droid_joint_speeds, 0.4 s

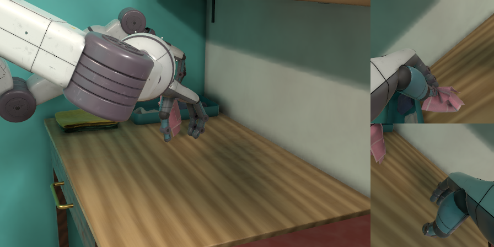R joints 73 32 -86 105 32 -68 65, 660 23 121, -1 -1 -100, 96 26 -1, 62, tips 21 17 153, 30 99 154, 6 99 154. L joints 32 16 2 106 14 -85 -1, 723 317 192, 9 6 -99, -100 5 -8, 0, tips 20 -50 154, 31 -64 155, 9 -64 156. Torso joints 552. Base. Camera 288 -1158 543, 30 91 -30, 95 -31 1

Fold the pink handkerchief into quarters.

[0.00, 0.00, 0.00, -0.01, 0.00, 0.00, 0.00, 0.48, 0.000, 0.000, 0.000, 0.000, 0.000, 0.000, 0.000, 0.000, 0.000, 0.00, 0.01, -0.01, -0.01, 0.00, 0.00, -0.01, 1.00, 0.000, 0.000, 0.000, 0.000, 0.000, 0.000, 0.000, 0.000, 0.000, 0.000, 0.000, 0.000, 0.000]
